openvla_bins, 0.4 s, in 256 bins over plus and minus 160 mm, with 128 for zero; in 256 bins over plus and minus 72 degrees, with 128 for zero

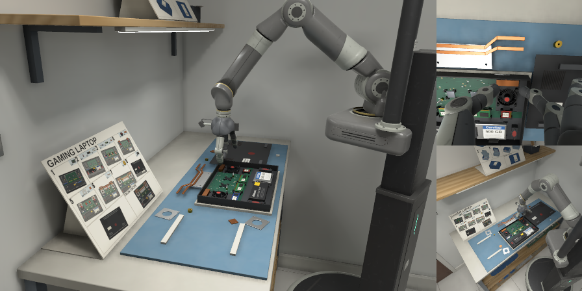R 17 48 1476, -2 95 32, 24 -30 92, 39, tips 0 -32 176, 30 123 159, 0 30 178, -30 124 157. Base. Camera 593, 2 -95 -32

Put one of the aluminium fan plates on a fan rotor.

124 128 120 128 128 128 70 128 125 128 128 128 128 128 130 128 128 128 128 128 128 128
